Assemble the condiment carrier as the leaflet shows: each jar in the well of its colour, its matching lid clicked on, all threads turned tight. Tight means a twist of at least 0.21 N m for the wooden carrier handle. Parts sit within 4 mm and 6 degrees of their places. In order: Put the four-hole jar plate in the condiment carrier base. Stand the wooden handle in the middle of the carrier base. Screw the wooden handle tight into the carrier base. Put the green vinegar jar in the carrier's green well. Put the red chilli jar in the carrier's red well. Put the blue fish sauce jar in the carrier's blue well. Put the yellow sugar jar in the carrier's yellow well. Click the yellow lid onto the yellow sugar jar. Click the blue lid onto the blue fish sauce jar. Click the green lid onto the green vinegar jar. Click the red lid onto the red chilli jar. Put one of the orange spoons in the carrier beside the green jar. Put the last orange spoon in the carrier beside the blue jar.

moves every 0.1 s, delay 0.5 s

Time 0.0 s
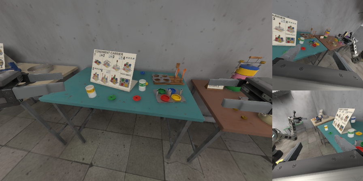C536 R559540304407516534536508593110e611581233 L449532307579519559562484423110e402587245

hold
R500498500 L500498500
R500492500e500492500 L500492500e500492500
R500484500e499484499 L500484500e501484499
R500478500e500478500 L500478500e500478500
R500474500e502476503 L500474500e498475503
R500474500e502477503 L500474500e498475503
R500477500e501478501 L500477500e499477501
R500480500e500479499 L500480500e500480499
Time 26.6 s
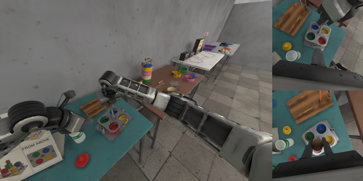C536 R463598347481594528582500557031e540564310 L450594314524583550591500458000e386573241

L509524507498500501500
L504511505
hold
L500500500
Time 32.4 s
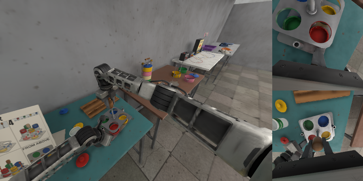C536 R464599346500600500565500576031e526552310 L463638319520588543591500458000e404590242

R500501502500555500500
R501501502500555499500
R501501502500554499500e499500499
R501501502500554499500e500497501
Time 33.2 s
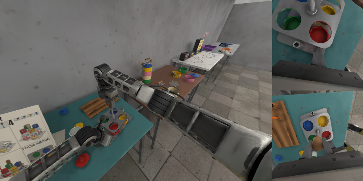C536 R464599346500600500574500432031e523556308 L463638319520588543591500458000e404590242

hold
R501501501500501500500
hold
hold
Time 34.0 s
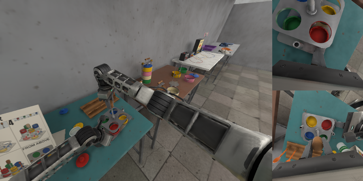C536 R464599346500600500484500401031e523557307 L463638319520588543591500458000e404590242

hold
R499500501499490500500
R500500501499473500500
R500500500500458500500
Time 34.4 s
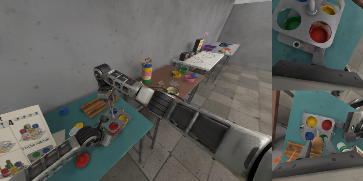C536 R464599346500600500484500401042e523557307 L463638319520588543591500458000e404590242

R500500500500449500500
R499501500500445500500
R500501501500444500500
R500500501500444500500
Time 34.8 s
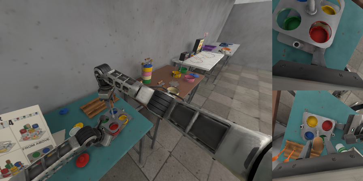C536 R464599346500600499495499400042e523556307 L463638319520588543591500458000e404590242

R500500501500445500500
R499500501500445500500
R500500501499444500500
R500501500499444500500
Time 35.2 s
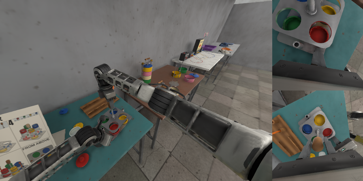C536 R464599346500600500565499424042e524554309 L463638319520588543591500458000e404590242

R500501501500444501500
R500500501500444501500
R500500501500445500500e500500500
R499501500500445500500
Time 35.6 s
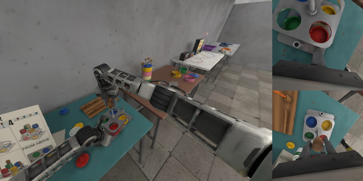C536 R464599346501600500600499496042e525552310 L463638319520588543591500458000e404590242

R499501500499444500500
R500500501500444500500
R500501501500444500500
R501501501500444500500
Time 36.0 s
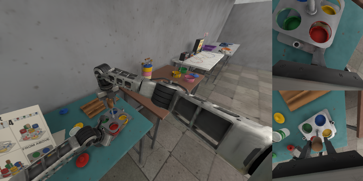C536 R464599346500600500570500571042e526549311 L463638319520588543591500458000e404590242

R500500500499445500500
R499500500499445500500
R499501501500444500500
R500501501500444500500
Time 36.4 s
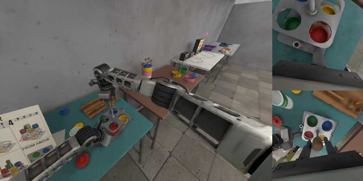C536 R464599346500600500496500600042e526548311 L463638319520588543591500458000e404590242

R501500501500444500500
R500500500499444500500
R500501501499445500500
R499501501500447500500
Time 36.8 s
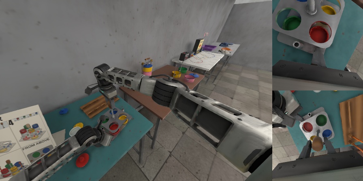C536 R464599346500600500424501565042e527547312 L463638319520588543591500458000e404590242

R500500501500451500500e500501500
R500500500500464500500
R500501500499483500500
hold
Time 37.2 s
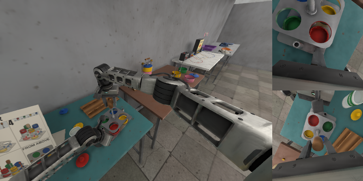C536 R464599346501600500401501487042e527545312 L463638319520588543591500458000e404590242

R500500501500500500500
hold
R500501501
R500501501500500500480
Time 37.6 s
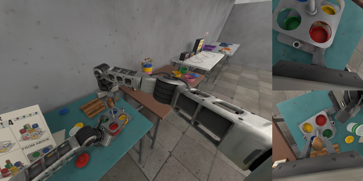C536 R464599346500600500426500433042e527545312 L463637319520588543591500458000e404590242

hold
hold
hold
R500501501500510500500
R500501501500528500500
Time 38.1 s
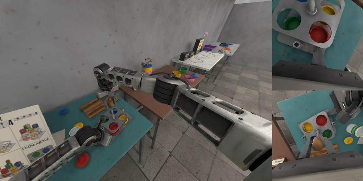C536 R464599346500600500427500432042e527544312 L463637319520588543591500458000e404590242

R500501501500543500500
R500501501500551500500
R500501501500554500500
R500501501500555500500
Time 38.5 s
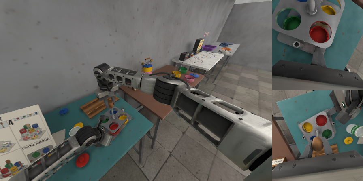C536 R464599346500600500426500433031e527544312 L463637319520588543591500458000e404590242

R500501501500555499500
R500501501500556499500
R500501501500556500500e499505499
R500501501500556499500
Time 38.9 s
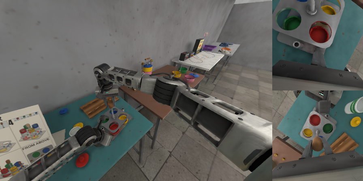C536 R464599346500600500400500491031e527545312 L463637319520588543591500458000e404590242

R500501501500556499500
R500501501500555500500
R500501501500555499500
R500501501500556499500e497506497
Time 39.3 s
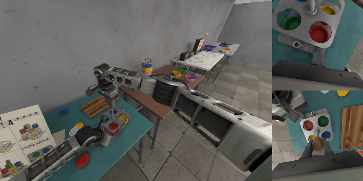C536 R464599346500600500426500567031e527546312 L463637319520588543591500458000e404590242

R500501501500556500500
R500501501500556500500
R500501501500556499500
R500501502500556500500
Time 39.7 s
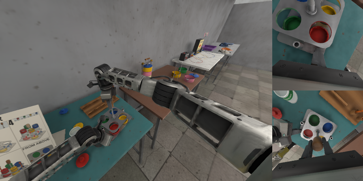C536 R464599346500600500498500600031e527548311 L463638319520588543591500458000e404590242

R500501502500556500500
R500501502500556499500
R500501502500555500500
R500501502500555500500
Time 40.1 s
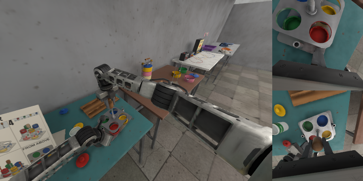C536 R464599346500600500572500569031e526550311 L463638319520588543591500458000e404590242

R500501502500556499500e495506496
R500501502500556500500
R500501502500556500500
R500501502500556500500
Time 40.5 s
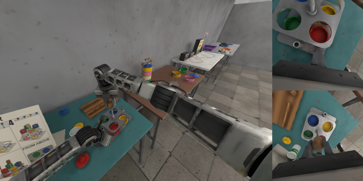C536 R464599346500600500600500493031e526551310 L463638319520588543591500458000e404590242

R501501502500553500500
R501501501500549500500
R501501501500536500500
R500501501500517500500
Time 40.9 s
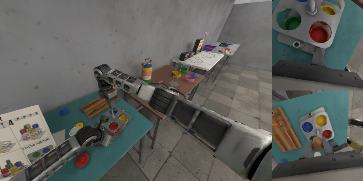C536 R464599346500600500563500422031e525554309 L463638319520588543591500458000e404590242

hold
hold
R501501501500500500511
hold
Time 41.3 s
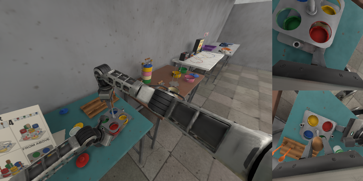C536 R464599346500600500494500400031e524556308 L463638319520588543591500458000e404590242

R500500501
hold
R499500500500497500500
R500501500500482500500
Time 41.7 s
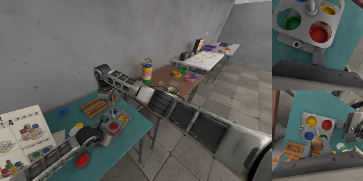C536 R464599346500600500485500401031e524556308 L463638319520588543591500458000e404590242

R500501501500464500500
R500500501500452500500
R500500501499447500500e500496501
R500500501499445500500
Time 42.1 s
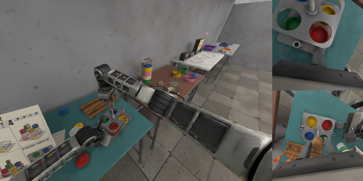C536 R464599346500600500486500401042e524556308 L463638319520588543591500458000e404590242

R499501500500445500500
R500501501500445500500
R500501501500444500500
R500500501500444500500
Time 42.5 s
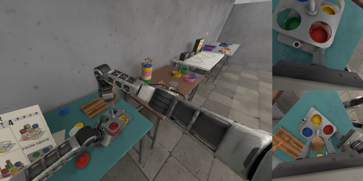C536 R464599346500600500540500408042e525555309 L463638319520588543591500458000e404590242

R500500500500444500500
R499500500500444500500
R499501501500444500500
R500501501499445500500e501499500
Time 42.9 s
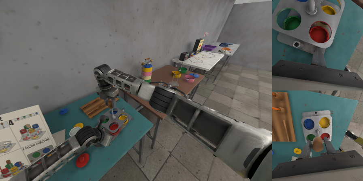C536 R464599346500600500594499466042e525553309 L463638319520588543591500458000e404590242

R501501501499445500500
R500500501499444500500
R500500501500444501500
R499500500500445501500
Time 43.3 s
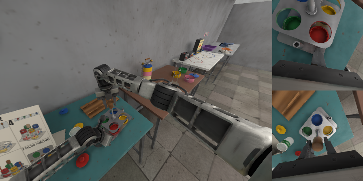C536 R464599346501600500588499547042e526550310 L463638319520588543591500458000e404590242

R500501500500445500500
R499501501500444500500
R500501501499444500500
R501500501499444500500
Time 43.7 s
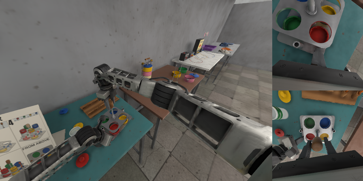C536 R464599346501600500525500597042e526549311 L463637319520588543591500458000e404590242

R500500500500444500500
R500500500500445500500
R499500500500445500500
R500501501500444500500e499501500
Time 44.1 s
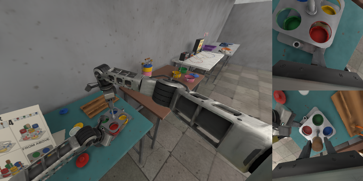C536 R464599346500600500446500584042e527547311 L463637319520588543591500458000e404590242

R500501501499445500500
R500501501499449500500
R499500501500456500500
R500500500500473500500
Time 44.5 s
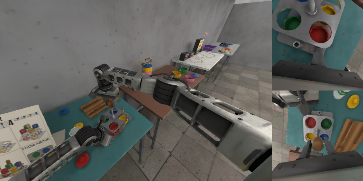C536 R464599346500600500402500518042e527545312 L463637319520588543591500458000e404590242

hold
hold
hold
R500501501500500500480
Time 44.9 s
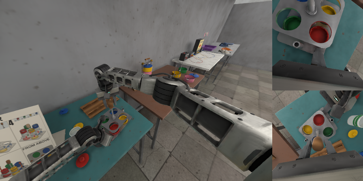C536 R464599346500600500417500444042e527545312 L463638319520588543591500458000e404590242

hold
hold
hold
R500501501500510500500
R500501501500528500500
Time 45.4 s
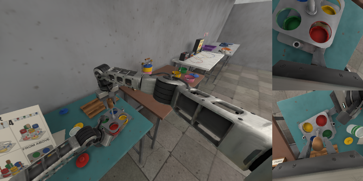C536 R464599346500600500427500431042e527545312 L463638319520588543591500458000e404590242

R500501501500543500500
R500501501500551500500
R500501501500554500500
R500501501500555500500
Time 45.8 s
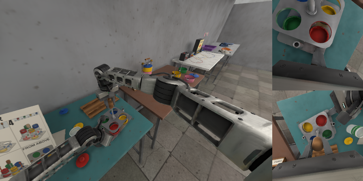C536 R464599346500600500426500432031e527545312 L463638319520588543591500458000e404590242

R500501501500556499500
R500501501500556499500e498505498
R500501501500556500500
R500501501500556499500
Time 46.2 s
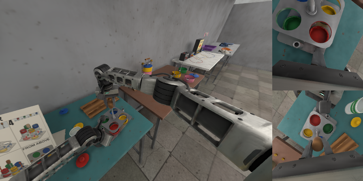C536 R464599346500600500400500490031e527545312 L463638319520588543591500458000e404590242

R500501501500555499500
R500501501500555499500
R500501501500556499500
R500501501500556499500
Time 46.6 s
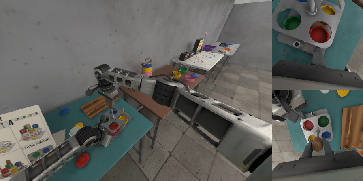C536 R464599346500600500425500566031e527546312 L463637319520588543591500458000e404590242

R500501501500556499500e497506497
R500501501500556499500
R500501501500556499500
R500501501500555499500
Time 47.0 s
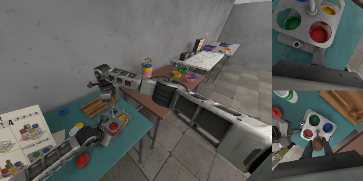C536 R464599346500600500498500600031e527548311 L463637319520588543591500458000e404590242

R500501501500555500500
R500501501500556500500
R500501501500556499500
R500501501500556500500
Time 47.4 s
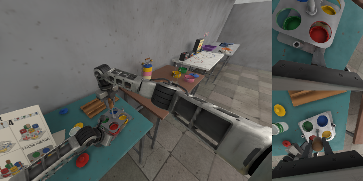C536 R464599346500600500572500569031e526550311 L463638319520588543591500458000e404590242

R500501501500556500500e496507497
R500501501500556500500
R500501501500556500500
R500501501500555500500
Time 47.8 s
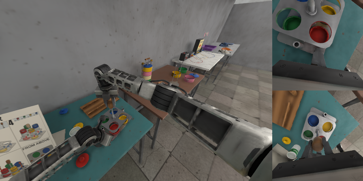C536 R464599346500600500600500494031e526551310 L463638319520588543591500458000e404590242

R500501501500553500500
R500501501500549500500
R500501501500536500500
R500500501500517500500
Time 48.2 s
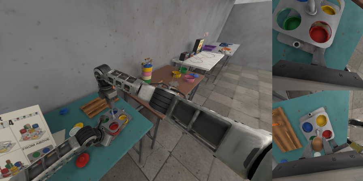C536 R464599346500600500563500422031e525554309 L463638319520588543591500458000e404590242

hold
hold
R500500501500500500511
hold
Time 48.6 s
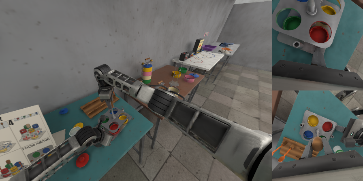C536 R464599346500600500494500400031e524555308 L463638319520588543591500458000e404590242

hold
hold
R500501501500497500500
R500501501500482500500
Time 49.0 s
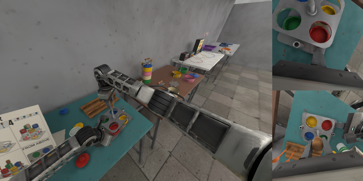C536 R464599346500600500486500401031e524556308 L463638319520588543591500458000e404590242

R500501500499464500500
R500501500499452500500
R500500501500447500500
R500500501500445500500e501498501
R499500500500444500500
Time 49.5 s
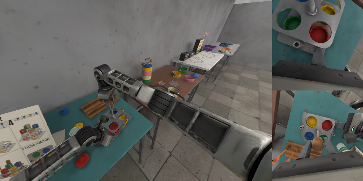C536 R464599346500600500487500401042e524556308 L463638319520588543591500458000e404590242

R499501500500444500500
R500500501500445500500
R500500501499445500500
R500501501499444500500
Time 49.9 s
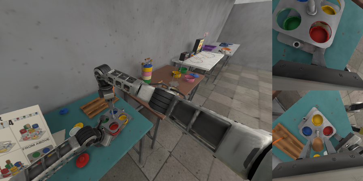C536 R464599346500600500549500413042e525554309 L463638319520588543591500458000e404590242

R500501500500444501500
R500500501500445501500
R500500501500445500500
R499501501500444500500
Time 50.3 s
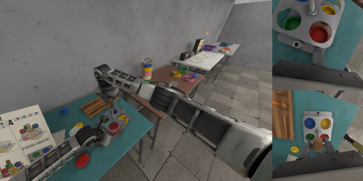C536 R464599346501600500597499477042e525552310 L463637319520588543591500458000e404590242

R500501500500444500500
R500500501500444500500e500500500
R500500501499444500500
R500501500499445500500
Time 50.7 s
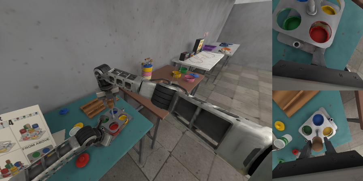C536 R464599346500600500583500556042e526550311 L463637319520588543591500458000e404590242

R500500500500445500500
R500501500500444500500
R499501501500444500500
R500500501500444500500
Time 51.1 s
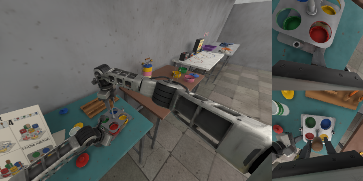C536 R464599346500600500515500599042e527548311 L463637319520588543591500458000e404590242

R500500501499444500500
R500501501499445500500
R499501500500445500500
R500500500500445500500
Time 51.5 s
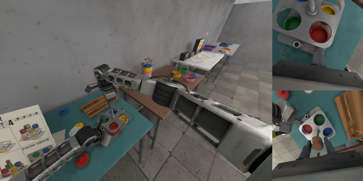C536 R464599346500600500438500578042e527547311 L463638319520588543591500458000e404590242

R500500501499449500500
R500501501500456500500
R500501500500473500500
hold
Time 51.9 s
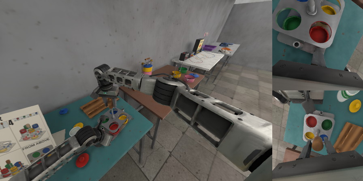C536 R464599346500600500400500507042e527545312 L463638319520588543591500458000e404590242

hold
hold
R499500501500500500480
hold
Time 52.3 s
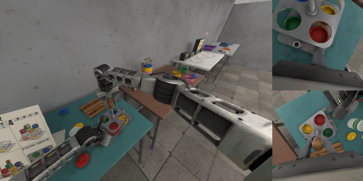C536 R464599346500600500422500438042e527544312 L463638319520588543591500458000e404590242

hold
R500501501
R500501501500510500500
R500501501500527500500
